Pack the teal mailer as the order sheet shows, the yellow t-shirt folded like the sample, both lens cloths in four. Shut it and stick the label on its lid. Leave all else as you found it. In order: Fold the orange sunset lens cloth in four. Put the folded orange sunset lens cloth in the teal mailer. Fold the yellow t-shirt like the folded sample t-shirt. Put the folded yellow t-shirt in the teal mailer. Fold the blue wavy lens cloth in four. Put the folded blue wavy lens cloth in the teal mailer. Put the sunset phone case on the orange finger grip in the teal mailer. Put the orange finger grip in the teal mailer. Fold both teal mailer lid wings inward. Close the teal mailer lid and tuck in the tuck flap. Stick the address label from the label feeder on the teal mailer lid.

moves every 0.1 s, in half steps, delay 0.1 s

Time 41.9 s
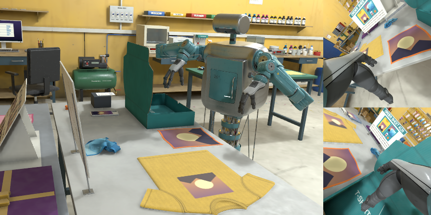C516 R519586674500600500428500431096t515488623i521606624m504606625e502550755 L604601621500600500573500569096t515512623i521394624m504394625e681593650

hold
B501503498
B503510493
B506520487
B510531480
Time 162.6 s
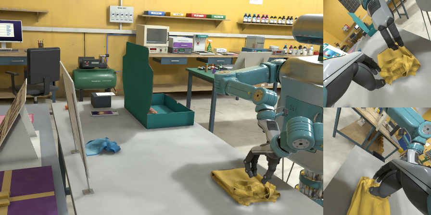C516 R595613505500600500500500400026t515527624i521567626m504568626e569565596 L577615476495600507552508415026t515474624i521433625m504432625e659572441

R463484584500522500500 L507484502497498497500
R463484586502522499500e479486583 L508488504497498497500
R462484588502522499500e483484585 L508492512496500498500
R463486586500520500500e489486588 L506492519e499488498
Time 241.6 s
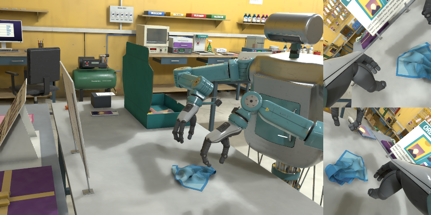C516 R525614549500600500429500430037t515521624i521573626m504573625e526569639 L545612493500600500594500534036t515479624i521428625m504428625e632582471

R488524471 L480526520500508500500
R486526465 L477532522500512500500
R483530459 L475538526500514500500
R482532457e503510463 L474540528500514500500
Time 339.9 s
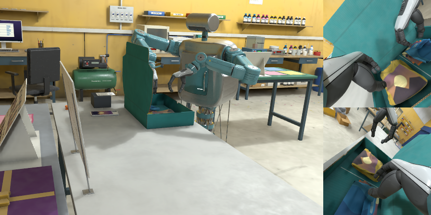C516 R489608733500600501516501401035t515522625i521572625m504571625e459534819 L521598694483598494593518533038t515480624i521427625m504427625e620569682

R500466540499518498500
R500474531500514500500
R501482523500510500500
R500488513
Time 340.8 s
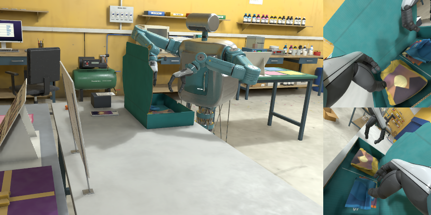C516 R489599743500600500501500400035t515522625i521572625m504571625e458529830 L522598694483598494593518533038t515480624i521427625m504427625e620569682

R492496509500504500500t500498500i500502500m500503500 L508498501500498500500
R484492521497508500500t500492500i500508500m500508500 L517494499
R476486534494512500500t500487500i500513500m500513500 L527492498500496500500
R470482542494514500500t500483500i500516500m500516500e497496558 L533490498500494500500
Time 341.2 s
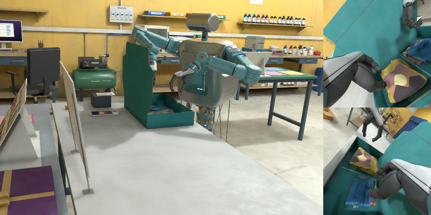C516 R487598746500600498497498400044t515518625i521577626m504576625e458529833 L524597694483598494592518534038t515480624i521427625m504427625e622568682

R465480548494516500500t500482500i500517500m500518500 L539490496500492500500
R462480554493518501500t500483499i500514500m500517500 L541488496500492500500
R459480556494520502500i500510500 L544486496500492500500
R457476558494520502500i500506500 L547486497499492498500
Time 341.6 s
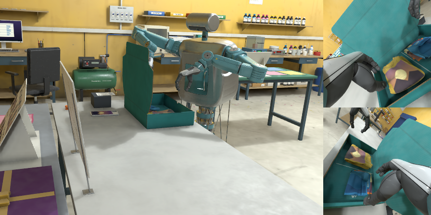C516 R480594756499600493485493401086t515496624i521597626m504598625e457530847 L532595693483598493590518539038t515480624i521427625m504427625e629566683

R457476558493520501500 L549486495500492497500
R457478558493520501500t500499500 L547486497502492499500
R459478556494520502500 L544486496500492500500
R463480552494518502500 L541488496500492500500
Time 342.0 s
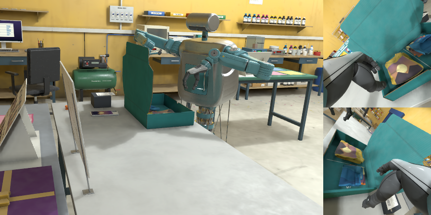C516 R471589768497599488471488405093t515493624i521601626m504601625e460535865 L542592692484598492588518544038t515480624i521427625m504427625e639562685

R468482546494516502500 L539490496500494500500
R471484540497514503500 L531492497500496500500
R476486531497510503500 L524494498499496498500
R483492523498508501500 L517494499502496499500
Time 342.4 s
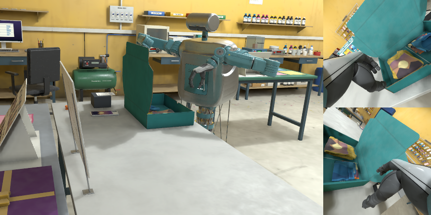C516 R465585778493599485461483410093t515493624i521601626m504601625e464542878 L550590692484598491586518548038t515480624i521427625m504427625e648559688

R491496511 L510496499
R497498503 L504500499500500500500
hold
R500500500 L500500500
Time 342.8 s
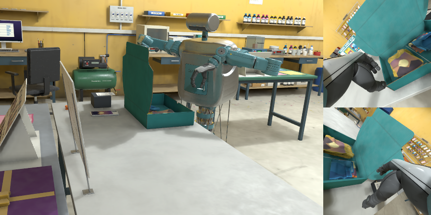C516 R463584780493599484458483411093t515493624i521601626m504601625e466544882 L552589691485598491585517549038t515480624i521427625m504427625e650558689

hold
B499498501
B496492504
B491484507
B486474511
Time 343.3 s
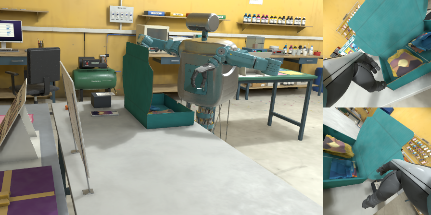C516 R463584781493599485459483410093t515493624i521601626m504601625e465544882 L552589693485598491585517550038t515480624i521427625m504427625e650558691

B482466515
B479458519
B476452521
B473447523
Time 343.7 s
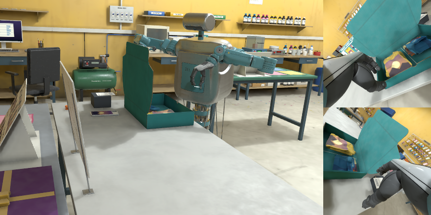C516 R459584792494599484464483408093t515493624i521601626m504601625e457544892 L552589709485598491582517554038t515480624i521427625m504427625e651558709

B471444525
B470442526
B469440527
B469440527
